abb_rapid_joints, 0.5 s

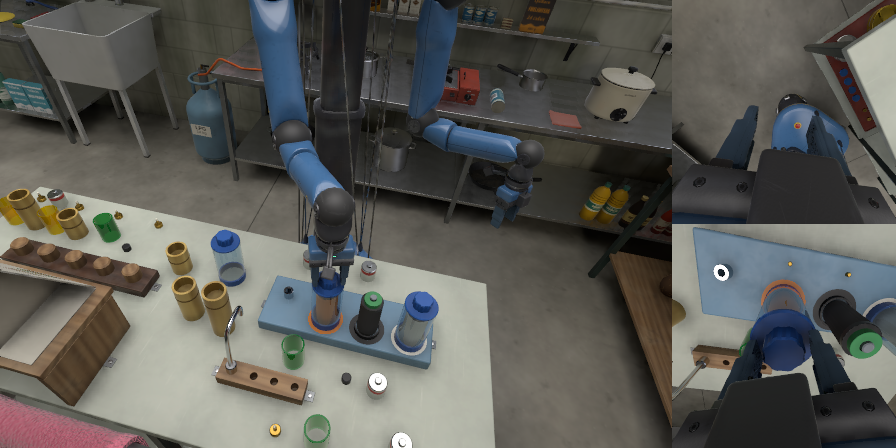R joints -13 25 80 0 -105 -167, 569 -106 213, 0 0 -100, 0 100 0, 54. L joints 43 -4 106 2 -98 -17, 341 451 151, 8 3 -100, 43 -90 0, 56. Torso joints 841. Base. Camera 1099 -192 925, -70 12 -70, 12 99 6
T_ROB_R: MoveAbsJ [-12.8,24.7,80.3,-0.2,-105.0,-167.2], vmax, fine, tool0;
T_ROB_R: g_MoveTo 53.9;
T_ROB_L: MoveAbsJ [43.1,-3.6,106.1,1.7,-97.8,-17.4], vmax, fine, tool0;
T_ROB_L: g_MoveTo 55.7;
Set_torso [840.5];
Set_base [0.0,0.0,0.0];

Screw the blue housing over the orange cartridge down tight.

T_ROB_R: MoveAbsJ [-12.5,24.6,80.3,0.2,-104.8,-167.4], vmax, fine, tool0;
T_ROB_R: g_MoveTo 33.1;
